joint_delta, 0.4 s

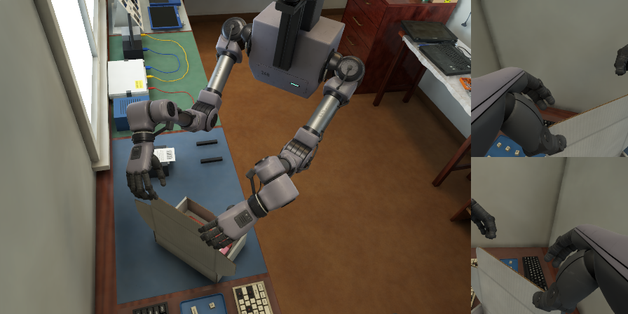R joints 52 -5 85 26 -86 8, 704 -111 1143, 12 50 -86, 95 19 25, 49, tips 15 15 125, 23 79 125, 5 79 126, -14 80 122, -35 80 110. L joints 53 -7 78 27 -81 10, 718 79 1123, 7 -57 -82, -96 17 -21, 50, tips 15 -14 125, 23 -79 125, 5 -79 125, -14 -80 122, -35 -80 109. Torso joints 461. Base. Camera 1163 325 1989, -61 -27 -75, -48 88 7

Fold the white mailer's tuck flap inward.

R502493490486500494501i500500500r500500500l500500500 L550485444518478402499t500500500i500500500m500500500r500500500l500500500 B500500500
